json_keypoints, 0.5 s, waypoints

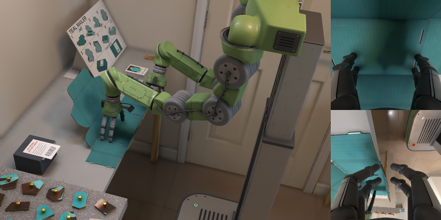R 433 -142 35, 9 47 -88, -100 4 -8, 23, tips 18 -21 146, 18 18 145, -18 18 145, -18 -19 145. L 541 50 15, 0 0 -100, 0 100 0, 126, tips 18 73 147, 18 -74 147, -18 -74 147, -18 74 147. Base. Camera 62 1290 1135, 16 -78 -61, -96 -26 7
{"right": {"points": [422.7, -198.2, 140.2, 454.6, -142.4, 36.5, 411.5, -140.7, 33.3], "thumb": [18.2, -21.1, 145.6], "index": [18.4, 18.1, 145.0], "middle": [-18.4, 18.5, 145.1], "ring": [-18.4, -18.9, 145.2]}, "left": {"points": [540.5, 50.1, 134.9, 540.7, 123.2, 14.9, 541.1, -22.9, 14.9], "thumb": [18.2, 73.2, 146.9], "index": [18.4, -73.5, 146.7], "middle": [-18.4, -74.0, 146.8], "ring": [-18.4, 73.6, 146.7]}, "base": [0.0, 0.0, 0.000]}

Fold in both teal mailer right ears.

{"right": {"points": [471.1, -215.8, 123.3, 494.4, -141.5, 29.0, 447.1, -141.8, 28.9], "thumb": [18.2, -22.0, 147.2], "index": [18.4, 21.6, 146.9], "middle": [-18.4, 22.0, 146.9], "ring": [-18.4, -22.4, 147.0]}, "left": {"points": [538.8, 51.3, 127.2, 538.9, 119.2, 7.2, 538.3, -16.6, 7.2], "thumb": [18.2, 67.5, 148.8], "index": [18.4, -65.6, 149.3], "middle": [-18.4, -68.0, 147.9], "ring": [-18.4, 70.7, 147.8]}, "base": [-0.1, -0.1, 0.000]}
